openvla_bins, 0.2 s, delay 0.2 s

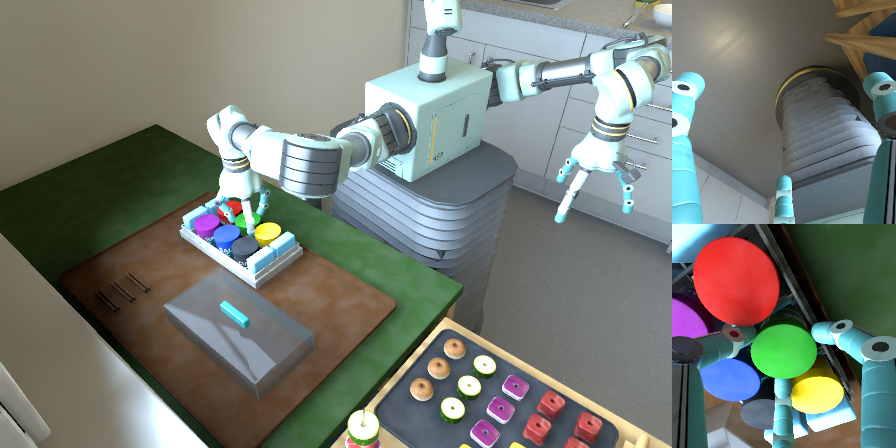R -204 -11 1135, 3 76 65, 98 12 -17, 58, tips 0 -37 146, 32 17 146, -32 18 146. L 500 -49 992, 2 77 64, -77 42 -48, 142, tips 0 82 147, 71 -41 147, -71 -41 147. Base. Camera 1547, -2 -77 -63

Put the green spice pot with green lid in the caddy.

127 127 128 128 128 128 111 128 128 128 128 128 128 128 128 128 128 128 128 128 128 128 255 128 128 128 128 128 128 128 128 128 128 128 128
